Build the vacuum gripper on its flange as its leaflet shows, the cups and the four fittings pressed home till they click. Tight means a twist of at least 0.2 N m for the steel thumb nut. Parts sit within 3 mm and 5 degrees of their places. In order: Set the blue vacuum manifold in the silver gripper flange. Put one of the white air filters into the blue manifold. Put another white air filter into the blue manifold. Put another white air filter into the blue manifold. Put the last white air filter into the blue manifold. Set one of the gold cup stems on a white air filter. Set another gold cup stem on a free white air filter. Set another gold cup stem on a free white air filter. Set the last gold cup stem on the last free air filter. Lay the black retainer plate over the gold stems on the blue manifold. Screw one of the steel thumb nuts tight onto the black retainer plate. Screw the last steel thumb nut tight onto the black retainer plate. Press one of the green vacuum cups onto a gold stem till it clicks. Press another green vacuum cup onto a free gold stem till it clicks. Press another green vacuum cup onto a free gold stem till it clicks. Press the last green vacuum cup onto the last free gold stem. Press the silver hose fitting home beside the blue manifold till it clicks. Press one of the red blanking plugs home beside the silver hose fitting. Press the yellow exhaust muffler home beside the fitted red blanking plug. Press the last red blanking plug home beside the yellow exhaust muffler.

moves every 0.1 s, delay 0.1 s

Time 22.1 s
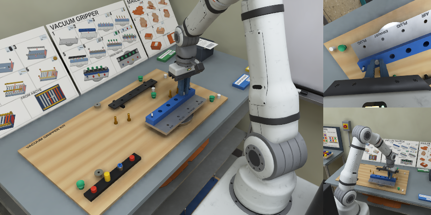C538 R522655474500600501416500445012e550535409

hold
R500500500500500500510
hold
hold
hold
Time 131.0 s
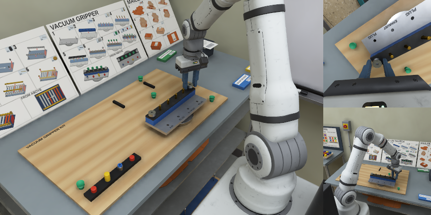C538 R528652482499600501414500448032e552536413

R500500500500440500500
R500500500500440500500
R500499500500440500500
R500499500500440499500
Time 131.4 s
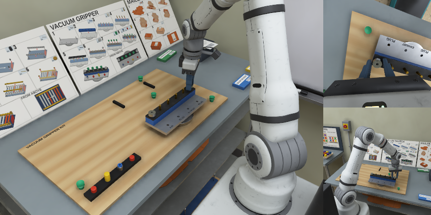C538 R528652482499600501481501402032e552536413

R500500500500441499500
R500500500500441500500
R500500500500440500500
R500500500500440500500
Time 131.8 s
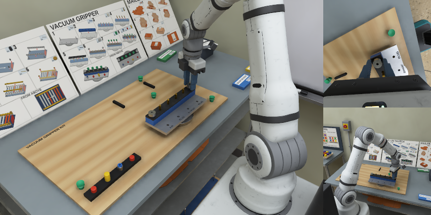C538 R528652482500600501559501419032e552537413

R500500500500440500500
R500500500500440500500
R501500500500444500468
R500500499500464500500
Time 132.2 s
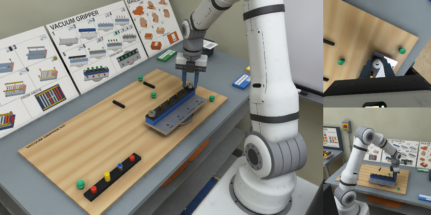C538 R528652482500600501599500489032e552537413

R500500500500490500500
R500499500500522500500
R500499500500546500500
R500499500500558500500
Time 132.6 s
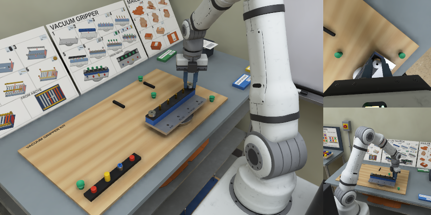C538 R529652482500600501600500491023e552537413

R500499500500560500500
R500499500500560500500
R500499500500560500500
R500499500500560500500
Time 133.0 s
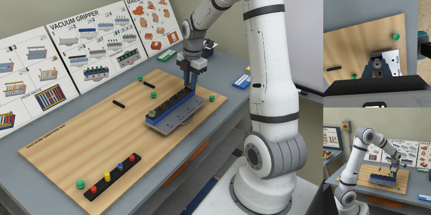C538 R529652482500600501560501420023e552537413

R500499500500561500500
R500499500500561500500
R500499500500560500500
R500499500500560500500
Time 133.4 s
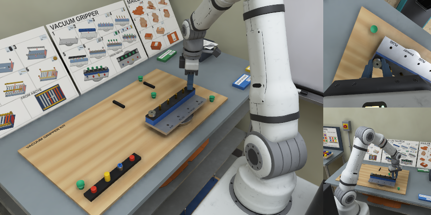C538 R529653482500600500481500402023e552537413

R500499500501560500500
R500499500501560500500
R500499500500560500500
R500499500500560500500
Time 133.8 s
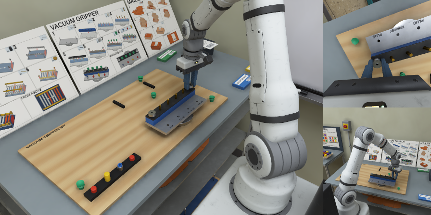C538 R529653482500600501415500448023e552537413

R500499501500560500500
R500499501500560500500
R500499501500561500500
R500499501500561500500
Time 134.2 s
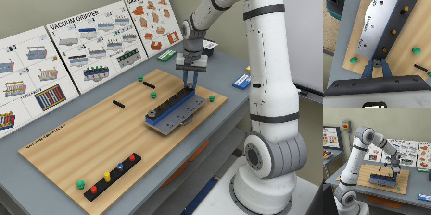C538 R528653482500600500404500528023e552537413

R500499501501560500500
R500499500501560500500
R500499500500560500500
R500499500500560500500
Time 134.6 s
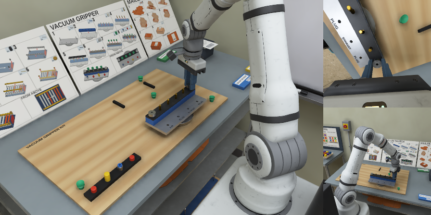C538 R528653482500600501457499590023e552537413

R500499500500560500500
R500499500500560500500
R500499500500560500500
R500499500500560500500
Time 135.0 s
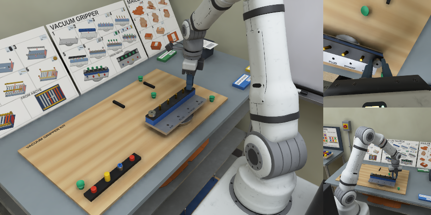C538 R528653482500600500537500593023e552537413

R500499500500557500500
R500499500500537500500
R500499500500516500500
hold
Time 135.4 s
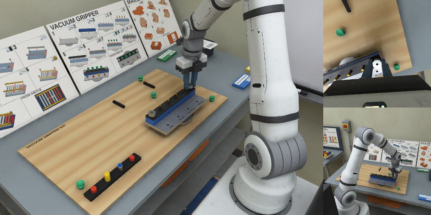C538 R528653482500600500585500552023e552537413

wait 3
R500498500
hold
hold
R500497500500497500510
R500497500500492500509
R500498500500473500500
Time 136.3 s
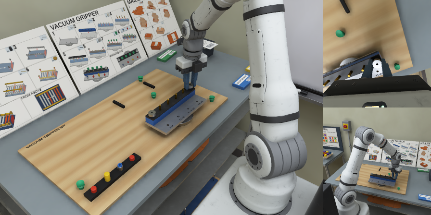C538 R528653482500600500585500552023e552537413

R500498500500454500500
R500500500500443500500
R500500500500441500500
R501500499500440500500
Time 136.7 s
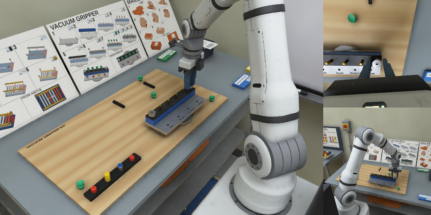C538 R528652482500600501547500588032e552536413

R501500499500440500500
R500500500500440500500
R500500500500440500500
R500500500500440500500
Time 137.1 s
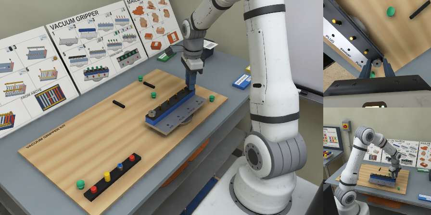C538 R529652482499600501466499594032e552536412

R500500500500440500500
R500500500500440500500
R500500500500440499500
R500500500500440499500
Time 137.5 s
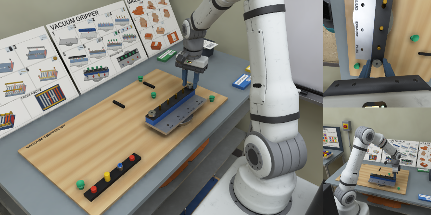C538 R528652482499600501408499538032e552536412

R500500500500440500500
R500500500500440500500
R500500500500440500500
R500499499500440500500
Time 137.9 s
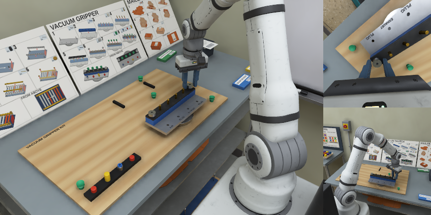C538 R528652482500600501410500457032e552536413

R500500500500440500500
R501500500500441500500
R500500500500440500500
R500499500500440500500
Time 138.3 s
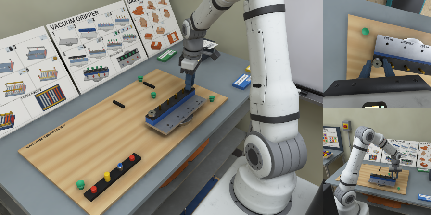C538 R528652482499600501470500404032e552536413

R500499500500440500500
R500500500500440500500
R500500500500440500500
R500500500501440500500
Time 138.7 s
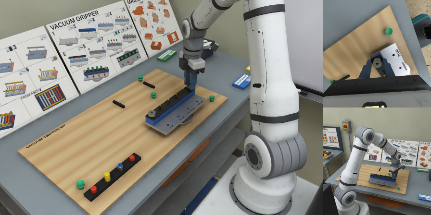C538 R528652482499600500551501414032e552537413

R500500500501440500500
R500500500500440500500
R500500500500444500468
R500500500500465500500
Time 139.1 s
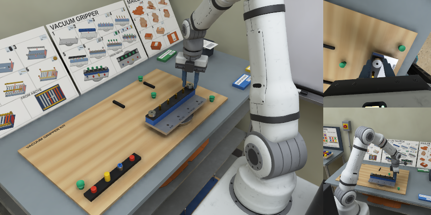C538 R528652482500600501598501480032e552536413

R501499499500491500500
R500499500500522500500
R500500500500545500500
R500500500500558500500
